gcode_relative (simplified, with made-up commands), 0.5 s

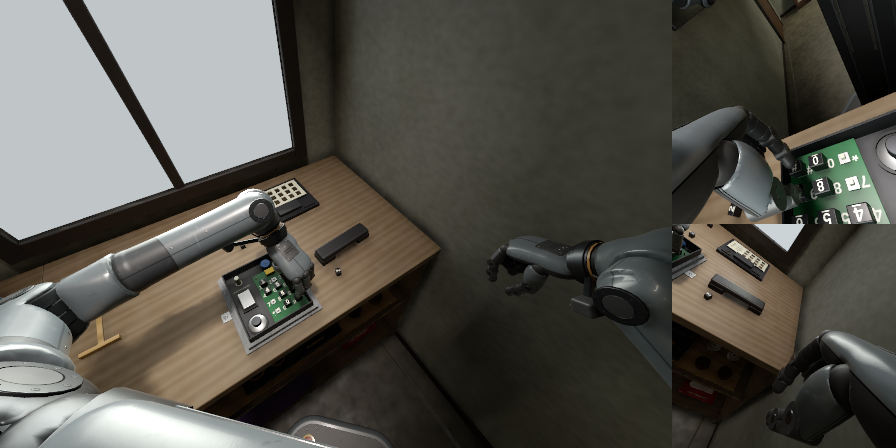R 438 -250 194, 0 0 -100, 82 57 0, 7, tips 17 30 124, 25 63 125, 6 44 75, -13 40 67. L 413 176 62, -1 0 -100, 46 89 -1, 8, tips 17 -30 124, 25 -64 125, 6 -44 75, -13 -40 67. Base. Head 11 48. Camera 126 15 642, 65 13 -75, 20 -98 0

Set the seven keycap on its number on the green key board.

T1 G91 G1 X0.0 Y0.0 Z0.0 A0.0 B0.0 C0.0 S7.6
T2 G91 G1 X0.1 Y-0.2 Z39.9 A0.0 B0.0 C0.0 S8.3
T2 M100 (thumb) -0.2 1.2 0.0
T2 M100 (index) -0.1 1.2 -0.3
